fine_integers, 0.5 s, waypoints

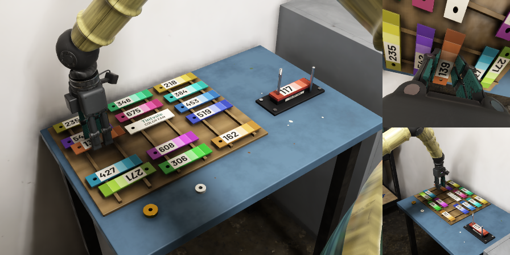R 859 -200 834, -1 0 -100, -98 21 1, 35. Base. Camera 133 187 1500, 55 -53 -64, -71 -70 -3
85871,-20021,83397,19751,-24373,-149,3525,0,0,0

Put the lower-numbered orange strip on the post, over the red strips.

78375,-37380,88502,19805,-24342,-181,2948,1,1,1
